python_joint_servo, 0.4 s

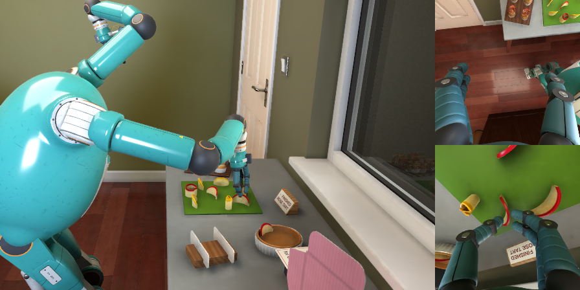R joints 87 45 -55 86 65 -97 5, 583 -153 52, 12 -10 -99, 64 77 0, 13, tips 0 -16 145, 12 14 147, -12 15 146. L joints 152 24 67 119 52 115 126, 244 429 415, 35 -14 -93, -38 -92 0, 126, tips 0 75 145, 12 -74 147, -12 -74 147. Torso joints 411. Base. Camera 15 -1357 634, 35 89 -30, 94 -35 5
right.servo_j([1.521, 0.782, -0.966, 1.500, 1.140, -1.693, 0.084])
right.gripper.move(0.013)
right.move_thumb(0.000, -0.016, 0.145)
right.move_index(0.012, 0.014, 0.147)
right.move_middle(-0.012, 0.015, 0.146)
left.servo_j([2.649, 0.423, 1.173, 2.070, 0.905, 2.008, 2.202])
left.gripper.move(0.126)
left.move_thumb(0.000, 0.075, 0.145)
left.move_index(0.012, -0.074, 0.147)
left.move_middle(-0.012, -0.074, 0.147)
torso.move(0.411)
base.move(0.000, 0.000, 0.000)

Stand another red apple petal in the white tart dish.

right.servo_j([1.507, 0.775, -0.972, 1.493, 1.126, -1.676, 0.082])
right.move_thumb(0.000, -0.015, 0.146)
right.move_middle(-0.012, 0.014, 0.147)
